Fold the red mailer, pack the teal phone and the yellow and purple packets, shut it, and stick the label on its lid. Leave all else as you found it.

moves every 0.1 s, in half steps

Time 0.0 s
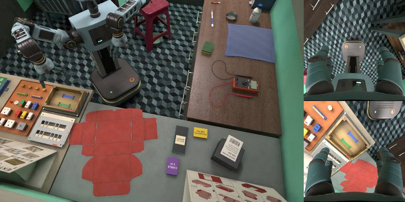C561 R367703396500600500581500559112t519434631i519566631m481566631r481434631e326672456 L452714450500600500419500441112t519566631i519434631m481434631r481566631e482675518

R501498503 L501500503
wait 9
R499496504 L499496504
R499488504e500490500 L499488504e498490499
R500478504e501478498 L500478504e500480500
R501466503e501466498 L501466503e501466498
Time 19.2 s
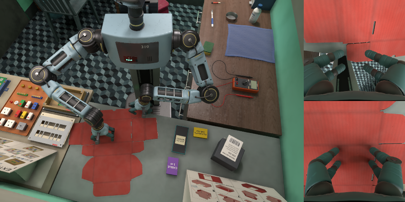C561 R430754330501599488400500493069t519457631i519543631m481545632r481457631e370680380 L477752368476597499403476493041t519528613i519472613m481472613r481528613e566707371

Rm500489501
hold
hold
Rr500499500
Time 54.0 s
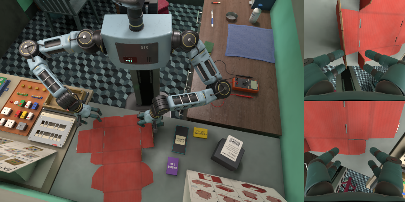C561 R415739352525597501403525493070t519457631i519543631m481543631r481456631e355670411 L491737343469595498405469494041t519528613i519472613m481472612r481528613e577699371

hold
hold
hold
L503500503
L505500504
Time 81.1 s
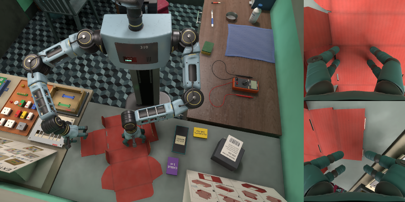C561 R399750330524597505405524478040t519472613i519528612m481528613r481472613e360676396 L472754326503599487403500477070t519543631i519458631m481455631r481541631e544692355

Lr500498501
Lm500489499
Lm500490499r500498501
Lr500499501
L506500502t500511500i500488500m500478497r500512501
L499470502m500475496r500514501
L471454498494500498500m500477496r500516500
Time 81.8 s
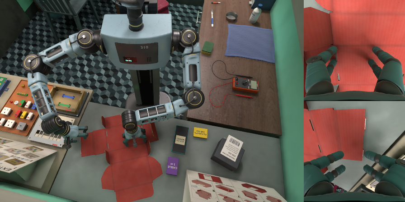C561 R399750329524597505405524478040t519472613i519528612m481528613r481472613e360677396 L473753326503599487403500477085t519551631i519450631m481440630r481548632e544692355

L423456490488500498500m500501500r500509499
L386474485484500496500m500510502r500502499
L365490483482500496500m500511503
R499508502 L372504482482500497500
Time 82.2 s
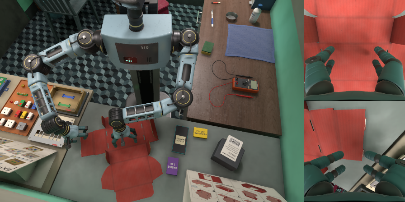C561 R399750329524597505405524478040t519472613i519528612m481528613r481472613e360676396 L457748323505598481403501477092t519554631i519446631m481442630r481555631e528688355

R500522500 L392520485484500498500
R497534501 L426534492m500502500
R497540501 L461540496
R499536502 L485536499
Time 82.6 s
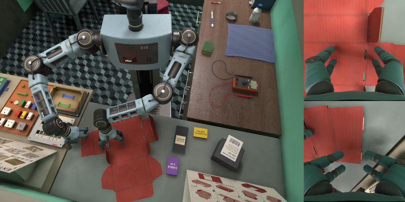C561 R398755329524597505405525478040t519472613i519528612m481528613r481472613e360678395 L442752321507597475403501477092t519554631i519446631m481446631r481555631e510687361

R507526503
R518514504
R526506505 L501514503498500499500
R528502506
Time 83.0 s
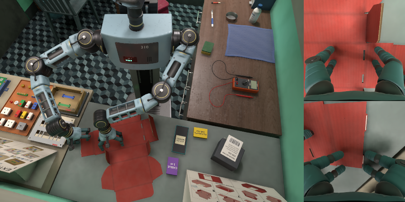C561 R400758330524597505405524478040t519472613i519528612m481528612r481472613e361679394 L441753321506596474403500477092t519554631i519446631m481445631r481554631e509687362

R521500506
R513496505i500501501m500501501
R509494504 Lm500501501
R509488504
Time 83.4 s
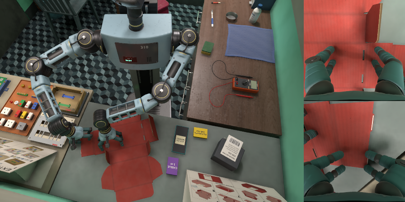C561 R402757330523597505405524478041t519472613i519529613m481529613r481472613e361679394 L441753321506596474403499477092t519554631i519446631m481444630r481553631e509688362

R507482503
R507476503 Lr500503500
R509472504i500498498m500498498
R512472502 Lm500503502
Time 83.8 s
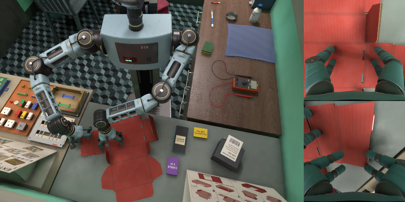C561 R403754331523597505405524478042t519472613i519530614m481530614r481472613e360678395 L441753321506596474403500477092t519554631i519446631m481444631r481553631e509688362

R514470503i500497498m500497498 Lr500504500
R518470504i500497498m500497498
R521470506
R524472505i500497498m500497498 Lm500503501r500505500
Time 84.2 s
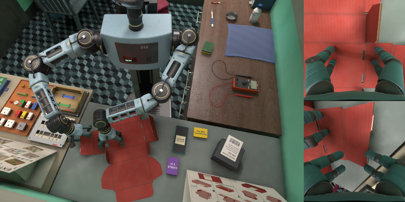C561 R404749331523597505405524478041t519472613i519529613m481530614r481472613e360677395 L441753321506596474403500477092t519554631i519446631m481445631r481553631e509687362

R528476506i500497498
R524482505m500497498 Lm500504501
R519490505i500498498m500497498 Lr500505500
hold
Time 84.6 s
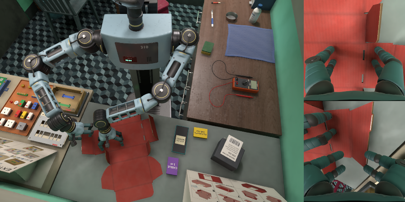C561 R407745332523597505405523478039t519472613i519528612m481528612r481472613e360676395 L441753321506596474403500477092t519554631i519446631m481445631r481554631e509687362

Lr500505500
hold
Ri500501501m500499500 Lm500503500
R504504501m500500501 L502516501r500506499
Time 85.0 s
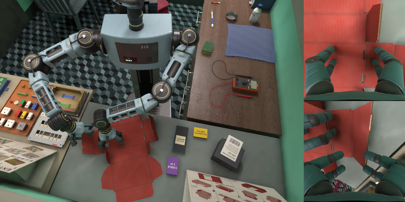C561 R408745332523597505405523478039t519472613i519527611m481527611r481472613e360676395 L441753321506596474403500477092t519554631i519446631m481445631r481554632e509687362

R492502499
R480502497i500501502m500500501
R466512494i500501501
R459526491m500501501 Lm500503501
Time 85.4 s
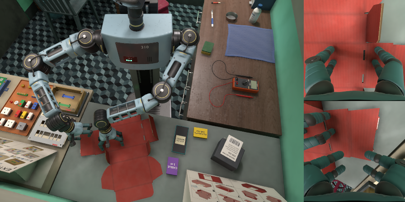C561 R405746331524597505405524478040t519472613i519528613m481527612r481472613e360676396 L442753321505596474403499478092t519554631i519446631m481446631r481554632e509688362

R459544491 Lr500505498
R464556493m500501500
R480556497
R496548500 Lm500504502
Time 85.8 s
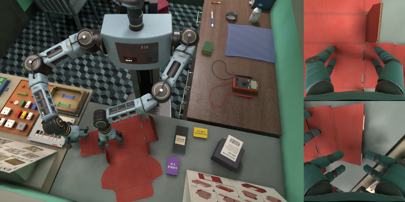C561 R399754330524597506406525478040t519472613i519528613m481528613r481472613e360678395 L441753321506596474403500478092t519554631i519446631m481445630r481556630e508687362

R510532502
R518516504 Lr500503500
R523504507
R525500507e502498494 Lr500502501
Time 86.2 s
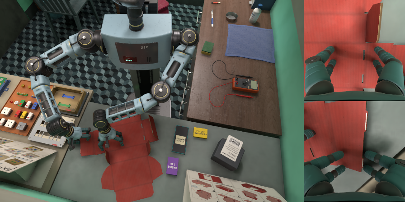C561 R400758330524597505405524478040t519472613i519528613m481528612r481472613e361680395 L441753321507596474403501478092t519554631i519446631m481445631r481556630e508687362

R522496504e502496494
R516490502e500490496 Lr500501501
R510486502e498492499
R507482503 Lm500505501
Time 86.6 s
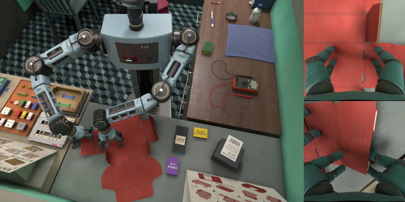C561 R404757331524597505405524478040t519472613i519528613m481528613r481472613e361678394 L441753321506596474403500478092t519554631i519446631m481445631r481556631e508687362

R509478504499500504500 Lr500500501
R514476503498500506500
R518474503498500510500 Lr500499500
R520476503498500512500
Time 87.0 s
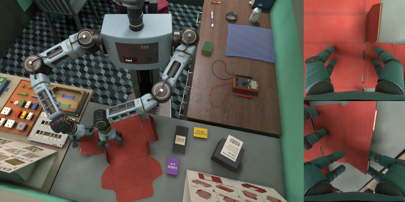C561 R406753331521598504405521478041t519472613i519529613m481528613r481472613e360677394 L441753321506596474403500478092t519554631i519446631m481445631r481556631e509688362

R524478505497500514500
R526480505497500514500 Lr500499500
R521486506498500510500 L504514501m500506502
R512492502500500506500 Lr500498501
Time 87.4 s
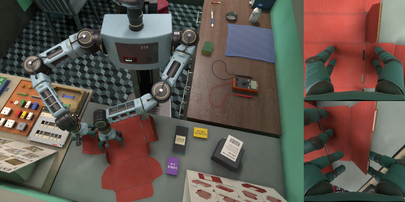C561 R409750332513599502403514478041t519472613i519529613m481529613r481472613e361677393 L441753321506596474403500478092t519554631i519446631m481445631r481556630e508687362

hold
hold
Lm500507502r500497501
hold
R509496504501500498500
